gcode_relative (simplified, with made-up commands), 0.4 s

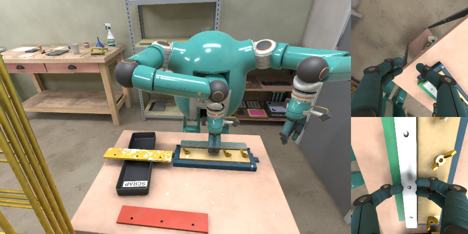R 406 1 30, -3 1 -100, 100 -2 -3, 22, tips 0 -20 129, 12 19 130, -12 19 130. L 439 246 107, 0 0 -100, 69 -73 -1, 27, tips 0 23 145, 12 -22 147, -12 -22 147. Base. Camera 980 -70 525, -84 -10 -53, -10 99 -4

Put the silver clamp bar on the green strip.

T1 G91 G1 X0.0 Y0.2 Z9.0 A0.0 B0.0 C0.0 S27.8
T1 M100 (thumb) 0.0 -17.8 8.8
T1 M100 (index) 0.0 14.8 5.2
T1 M100 (middle) 0.0 14.9 5.2
T2 G91 G1 X1.3 Y-6.6 Z-1.1 A0.0 B0.0 C0.0 S27.9
